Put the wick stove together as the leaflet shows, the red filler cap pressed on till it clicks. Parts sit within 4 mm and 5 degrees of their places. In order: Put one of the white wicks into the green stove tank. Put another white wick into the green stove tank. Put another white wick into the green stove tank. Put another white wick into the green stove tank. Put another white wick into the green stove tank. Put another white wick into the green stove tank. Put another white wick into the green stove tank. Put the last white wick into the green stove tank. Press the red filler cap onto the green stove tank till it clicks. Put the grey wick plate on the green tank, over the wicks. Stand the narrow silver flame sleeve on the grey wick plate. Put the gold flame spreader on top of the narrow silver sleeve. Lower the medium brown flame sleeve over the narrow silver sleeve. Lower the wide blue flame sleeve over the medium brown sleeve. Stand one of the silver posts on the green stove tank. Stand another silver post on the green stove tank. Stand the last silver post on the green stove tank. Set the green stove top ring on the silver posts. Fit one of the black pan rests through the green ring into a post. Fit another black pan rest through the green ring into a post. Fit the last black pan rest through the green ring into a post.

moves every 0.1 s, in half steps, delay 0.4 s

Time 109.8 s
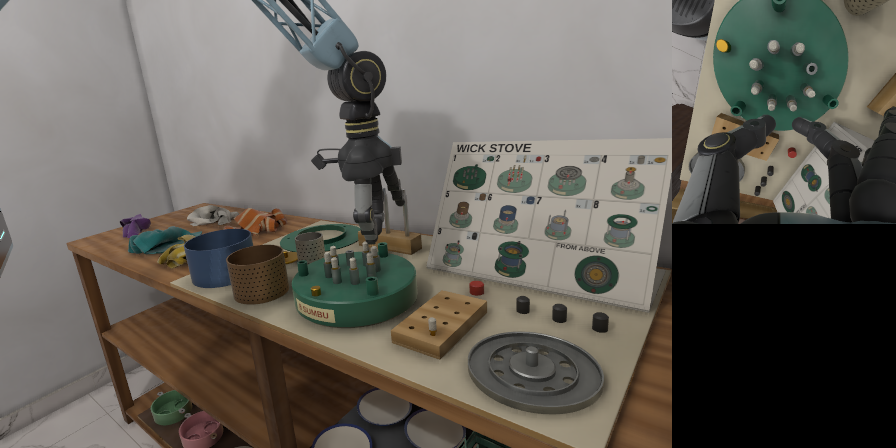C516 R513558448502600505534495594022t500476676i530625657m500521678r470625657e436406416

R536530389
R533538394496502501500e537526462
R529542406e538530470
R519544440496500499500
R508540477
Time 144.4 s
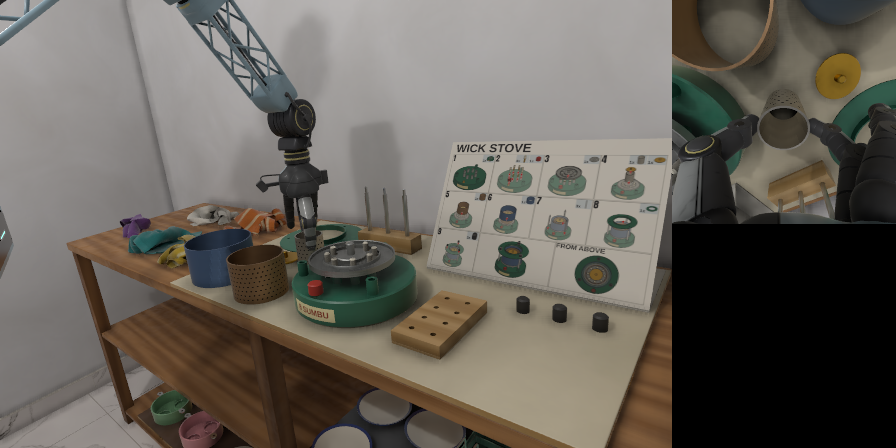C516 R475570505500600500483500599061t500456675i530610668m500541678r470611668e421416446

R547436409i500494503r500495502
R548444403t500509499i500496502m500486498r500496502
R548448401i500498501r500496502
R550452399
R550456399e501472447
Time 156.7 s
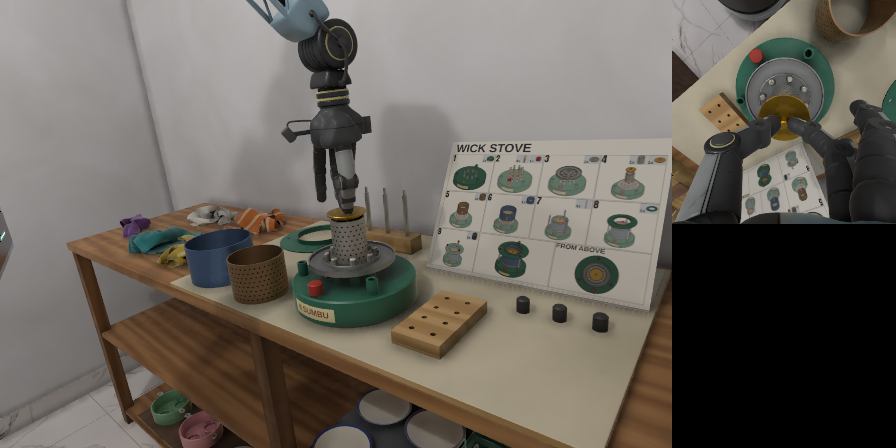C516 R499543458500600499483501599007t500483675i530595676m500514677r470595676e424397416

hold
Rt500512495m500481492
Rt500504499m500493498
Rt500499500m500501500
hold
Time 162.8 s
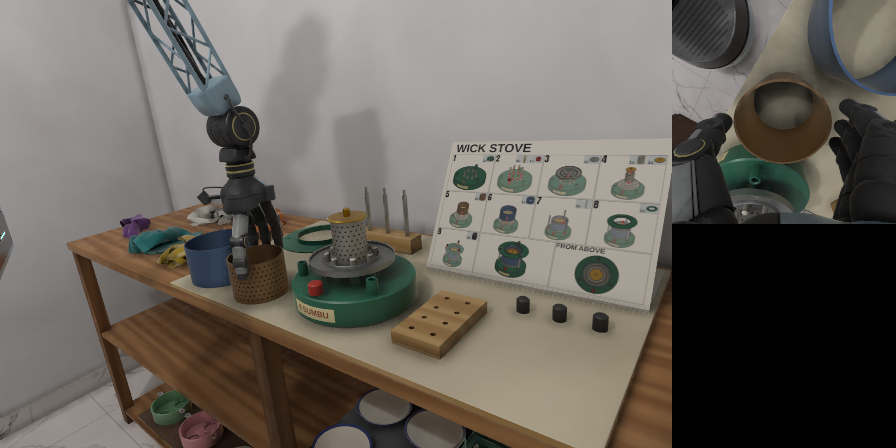C516 R447573481500600500517500598142t500416676i530581678m500582678r470581678e407403441

Rt500508500i500493500m500493500r500493500
Rt500510500i500490500m500490500r500491500
Rt500509500i500490500m500490500r500490500
Rt500507500i500490500m500490500r500489500
Rt500494500i500490500m500500501r500489500
Rt500504502i500498501m500496501r500499501
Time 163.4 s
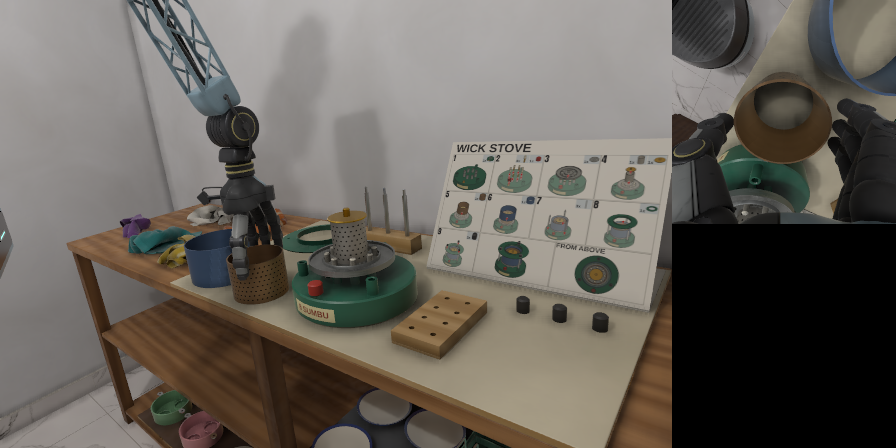C516 R447573481500600500517500598131t500422676i530576678m500576678r470576678e407403441

Rt500515503i500496501m500491501r500498501
Rt500525503i500492501m500486501r500493501
Rm500486501
R500490502t500526500i500486500m500480500r500487500
R500474500m500479500
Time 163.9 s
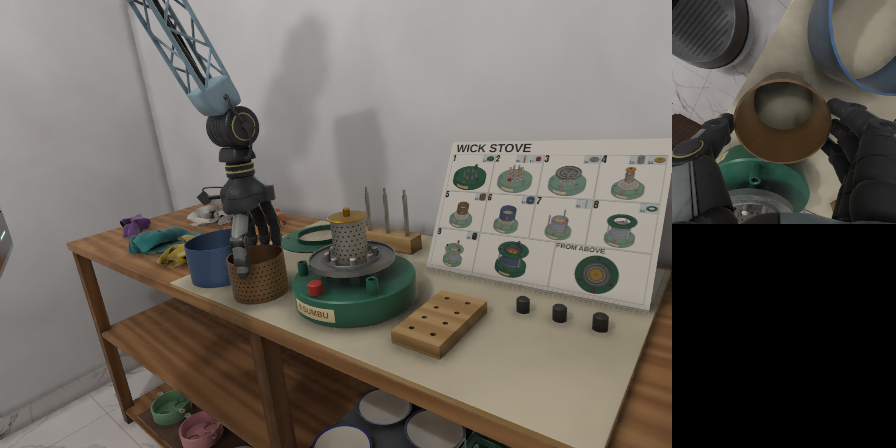C516 R447573481500600500517500598124t500423676i530564678m500570679r470564678e407403441

R500444500i500486500
R500412498
R507390497e451442447
R516382493
R533388488
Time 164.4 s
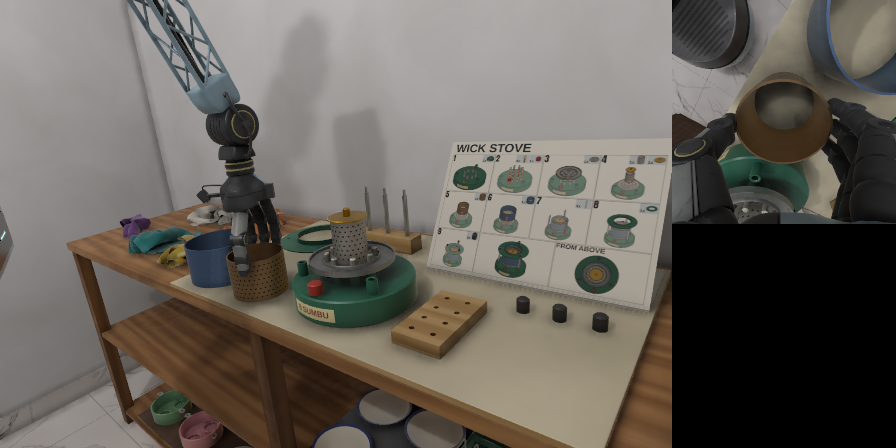C516 R446571481500600500517500598119t500427677i530563679m500569678r470563679e406401440

R555398477
R575412467
R588424463
R592434460
R596438460
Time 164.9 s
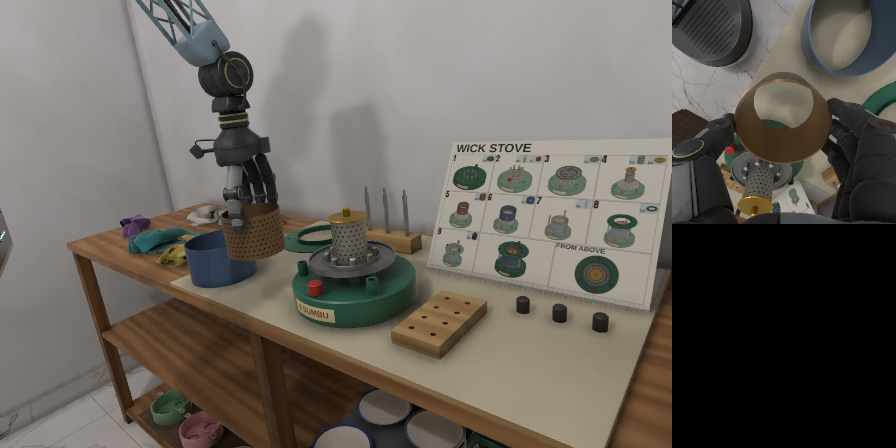C516 R451542479500600500517500599119t500427676i530563678m500569678r470563679e396387423

R599442459
R601446457
R601462455
R601486455
R584530464e552530515
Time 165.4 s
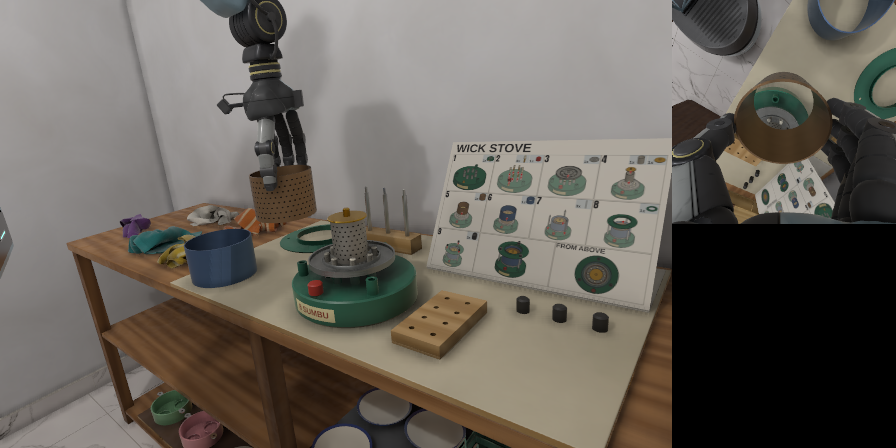C516 R471525471500600500517500599119t500427676i530563678m500569678r470563679e399384415

R552578479
R522608492
R505616497
R498600498
R496574501
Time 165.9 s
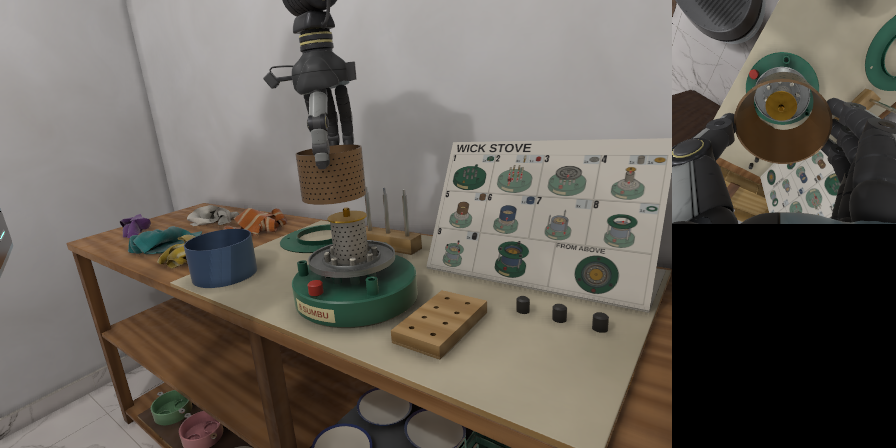C516 R496520460499600500517500599119t500427676i530563678m500569678r470563679e411388414

R498540502
R498516500
R498502500
hold
hold
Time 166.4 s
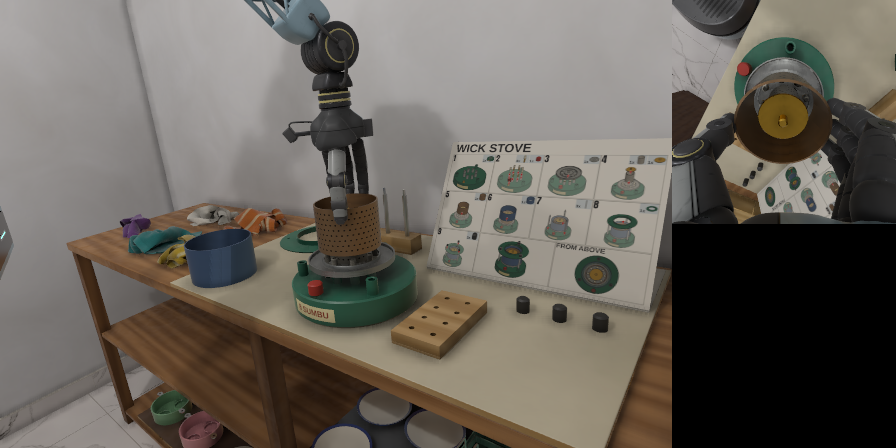C516 R499546459499600500517501598119t500427676i530563678m500569678r470563679e423399421

R500506498
R500512498
R500516498
R500514500
hold
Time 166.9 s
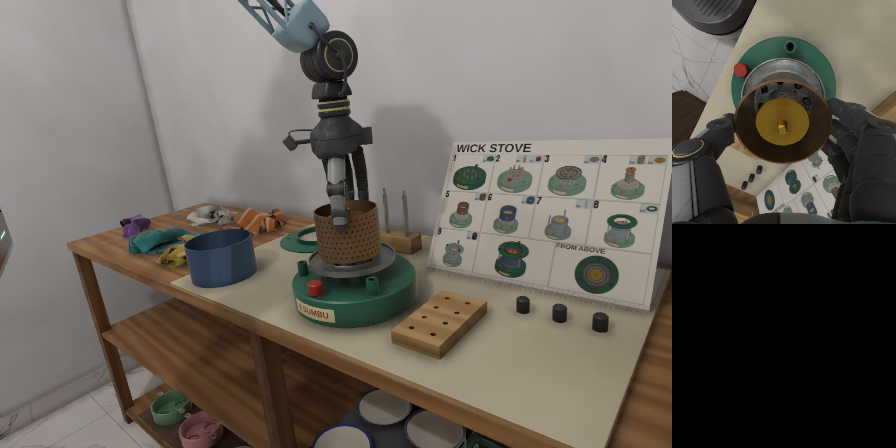C516 R499547459500600500517500598119t500427676i530563678m500569678r470563679e423399421

R500504500
R500500500
hold
hold
Rt500513501i500494500m500490501r500495500
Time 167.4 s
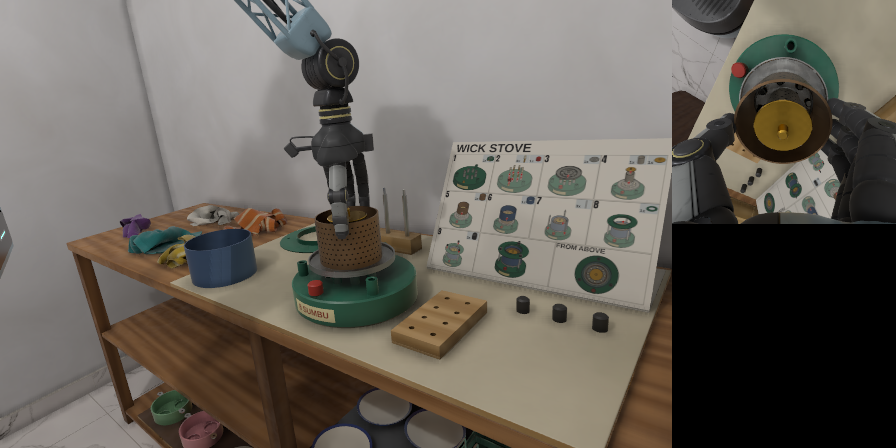C516 R499550459500600500517500598119t500427676i530563678m500569678r470563679e424401422

Rt500501500i500500501m500500501r500500501
Rt500499500i500501500m500501500r500501500
hold
Ri500501500m500501500r500501500
Rt500499500
Rt500496500i500505500m500505500r500506500
Rt500493500i500511500m500507500r500511500
Rt500492500i500513499m500509500r500513499
Ri500511499m500508500r500511499
Rt500498500m500504500
Rm500499500
